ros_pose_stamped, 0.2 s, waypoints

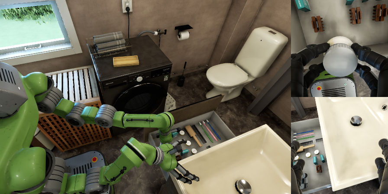R 596 -328 422, 79 -20 -58, -25 -97 0, 126, tips 18 -74 147, 18 74 147, -18 74 147, -18 -74 147. L 629 -135 171, 13 -4 -99, -18 -98 2, 33, tips 19 26 146, 18 -24 146, -18 -26 146, -18 28 146. Camera 347 -472 1063, 26 61 -75, 93 -37 2
right_pose: {position: {x: 0.5957, y: -0.3280, z: 0.4222}, orientation: {x: 0.881, y: -0.109, z: 0.456, w: 0.058}}
right_gripper: {position: 0.1261}
right_thumb: {thumb_x: 0.0184, thumb_y: -0.0739, thumb_z: 0.1467}
right_index: {index_x: 0.0184, index_y: 0.0737, index_z: 0.1467}
right_middle: {middle_x: -0.0184, middle_y: 0.0737, middle_z: 0.1467}
right_ring: {ring_x: -0.0184, ring_y: -0.0737, ring_z: 0.1467}
left_pose: {position: {x: 0.6291, y: -0.1355, z: 0.1711}, orientation: {x: 0.994, y: -0.088, z: 0.066, w: 0.015}}
left_gripper: {position: 0.0333}
left_thumb: {thumb_x: 0.0188, thumb_y: 0.0257, thumb_z: 0.1460}
left_index: {index_x: 0.0184, index_y: -0.0236, index_z: 0.1457}
left_middle: {middle_x: -0.0184, middle_y: -0.0258, middle_z: 0.1462}
left_ring: {ring_x: -0.0184, ring_y: 0.0280, ring_z: 0.1463}

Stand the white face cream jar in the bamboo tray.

right_pose: {position: {x: 0.5956, y: -0.3279, z: 0.4220}, orientation: {x: 0.881, y: -0.109, z: 0.456, w: 0.058}}
right_thumb: {thumb_x: 0.0184, thumb_y: -0.0738, thumb_z: 0.1467}
right_index: {index_x: 0.0184, index_y: 0.0736, index_z: 0.1467}
right_middle: {middle_x: -0.0184, middle_y: 0.0736, middle_z: 0.1467}
right_ring: {ring_x: -0.0184, ring_y: -0.0736, ring_z: 0.1467}
left_pose: {position: {x: 0.6273, y: -0.1315, z: 0.2412}, orientation: {x: 0.965, y: -0.248, z: 0.088, w: 0.009}}
left_gripper: {position: 0.0181}
left_thumb: {thumb_x: 0.0180, thumb_y: 0.0122, thumb_z: 0.1415}
left_index: {index_x: 0.0184, index_y: -0.0024, index_z: 0.1383}
left_middle: {middle_x: -0.0184, middle_y: -0.0031, middle_z: 0.1382}
left_ring: {ring_x: -0.0184, ring_y: 0.0045, ring_z: 0.1388}
